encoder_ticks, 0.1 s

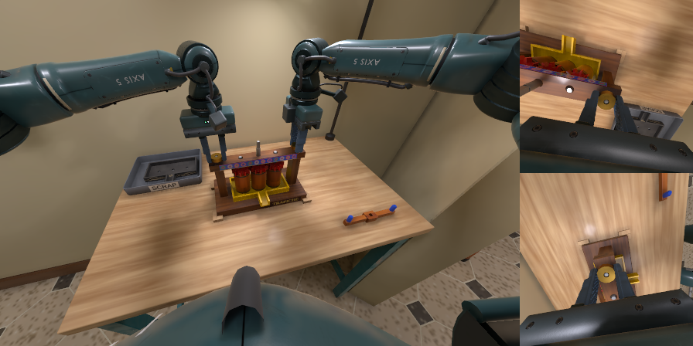R joints 114 26 -109 79 -68 87 128, 525 -137 170, 0 0 -100, -98 -18 0, 27. L joints 104 25 -92 87 -77 95 -107, 485 84 170, 0 0 -100, -18 98 0, 27. Torso joints 263. Base. Head -4 42. Camera 113 -6 438, 74 -5 -67, -7 -100 0
3342,2348,811,2950,1278,3039,3508,27,3236,2328,1001,3039,1170,3126,833,27,263,0,0,2048,2005,2523

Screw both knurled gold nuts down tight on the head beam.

3340,2346,811,2944,1281,3042,3505,42,3236,2328,1001,3039,1170,3126,833,42,263,0,0,2048,2005,2523
